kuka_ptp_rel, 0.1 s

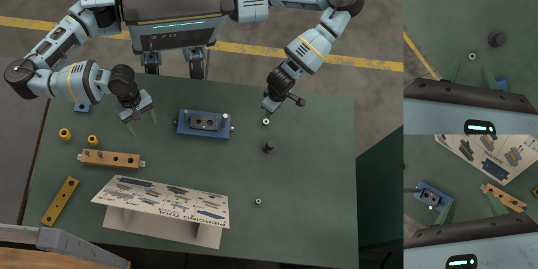R joints 108 51 -74 130 -101 87 53, 432 -162 1088, 37 19 -91, 44 -90 -1, 71. L joints -23 131 27 127 -85 58 101, 394 312 981, 8 8 -99, 64 -77 -2, 47. Torso joints 466. Base. Camera 931 -120 2349, -33 11 -94, 16 99 5

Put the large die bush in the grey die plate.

R: PTP_REL {A1 -0.89, A2 4.20, A3 0.86, A4 0.97, A5 -2.20, A6 -0.93, A7 1.12}
L: PTP_REL {A1 -2.53, A2 0.34, A3 0.06, A4 -1.54, A5 0.93, A6 -1.44, A7 1.59}
